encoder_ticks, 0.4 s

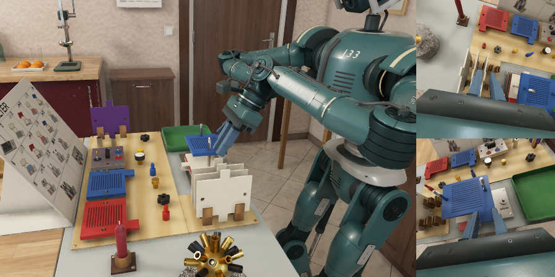R joints 77 34 -95 135 29 -97 -81, 418 -84 105, 71 1 -70, 0 -100 -1, 29. L joints 85 44 -78 117 62 -90 72, 494 152 172, 50 1 -87, 1 -100 0, 18. Torso joints 464. Base. Camera 697 840 522, -22 -88 -41, -97 23 2
2919,2432,972,3580,2374,945,1125,29,3014,2543,1156,3385,2749,1021,2866,18,464,0,0,2048

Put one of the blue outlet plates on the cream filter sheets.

2862,2427,912,3536,2285,990,1144,0,2984,2549,1144,3385,2722,1047,2871,18,464,0,0,2048
